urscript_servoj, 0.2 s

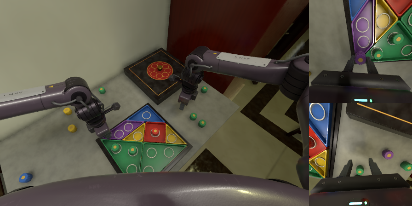R joints 82 31 -104 81 -71 -4 79, 519 -165 882, 0 0 -100, 87 -49 0, 50. L joints 74 55 -99 116 -74 -18 89, 372 212 884, 0 0 -100, -87 -50 0, 35. Torso joints 801. Base. Camera 126 -2 1499, 55 -1 -84, -3 -100 0
servoj([1.4366, 0.5492, -1.8165, 1.4114, -1.2382, -0.0636, 1.3757]) # right
rq_move(140) # right
servoj([1.2956, 0.9624, -1.7272, 2.0222, -1.2887, -0.3089, 1.5518]) # left
rq_move(174) # left
set_torso([0.801])
set_base([0.000, 0.000, 0.0000])

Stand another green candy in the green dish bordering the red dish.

servoj([1.4368, 0.5482, -1.8167, 1.4106, -1.2389, -0.0639, 1.3763]) # right
servoj([1.2955, 0.9633, -1.7272, 2.0229, -1.2882, -0.3092, 1.5514]) # left
rq_move(179) # left
set_base([-0.008, 0.010, -0.0821])
